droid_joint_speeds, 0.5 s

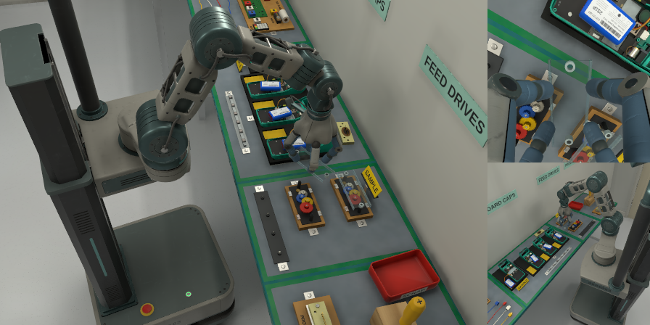R joints 85 -75 23 104 0 53 15, 453 -235 94, 0 0 -100, 90 -44 0, 58, tips 0 -37 157, 41 0 158, 0 40 158, -38 0 158. Torso joints 562. Base. Camera -63 -957 1021, 27 62 -74, 92 -39 1

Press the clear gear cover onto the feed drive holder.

[0.14, 0.15, -0.03, 0.10, -0.01, -0.07, 0.42, 0.73, 0.000, 0.000, 0.000, 0.000, 0.000, 0.000, 0.000, 0.000, 0.000, 0.000, 0.000, 0.000, 0.000, 0.000, 0.000, 0.000]
